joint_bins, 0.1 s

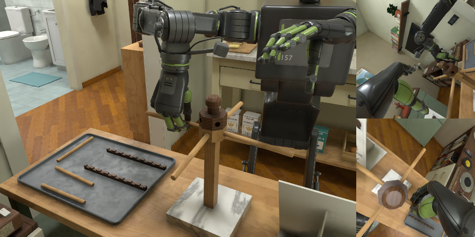R joints 106 48 -98 86 94 -91 49, 500 -271 1081, -50 9 -86, 84 -19 -51, 8, tips 15 35 125, 24 57 126, 6 57 126, -11 43 57, -22 42 52. L joints -66 146 82 111 50 -29 45, 515 -57 1224, 55 -34 -76, -30 77 -56, 96, tips 15 12 123, 21 -106 124, 4 -106 125, -13 -107 122, -28 -104 102. Torso joints 458. Base. Camera 1123 -86 1430, -84 -27 -46, -29 96 -3

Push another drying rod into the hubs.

128 127 128 128 128 128 129 0 128 128 128 128 128 128 128 128 128 128 128 128 128 128 128 128 128 128 128 128 128 128 255 128 128 128 128 128 128 128 128 128 128 128 128 128 128 128 128 128 128 128
